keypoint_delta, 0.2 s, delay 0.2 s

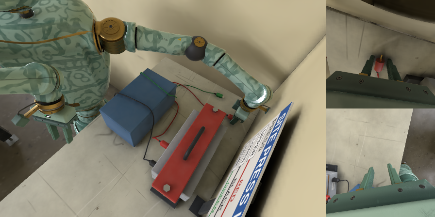R -306 546 237, -7 94 -35, -97 2 24, 38. L 361 726 420, -6 100 6, -56 2 -83, 36. Base. Camera 742, 3 84 54, 100 -3 0

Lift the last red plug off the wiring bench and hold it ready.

R500500500 L499500500521499530481500471 B500500500
